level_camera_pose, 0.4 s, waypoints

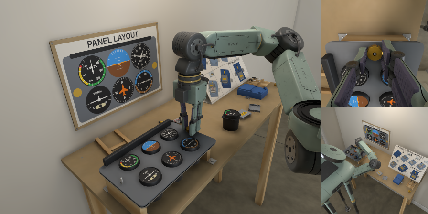R 66 359 567, 0 100 0, 72 0 -69, 24. Base. Camera 459, -3 45 89, 100 7 0
R516590392500600500572500431024 B500500500

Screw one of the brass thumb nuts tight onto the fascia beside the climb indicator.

R516590392500600500572500431039
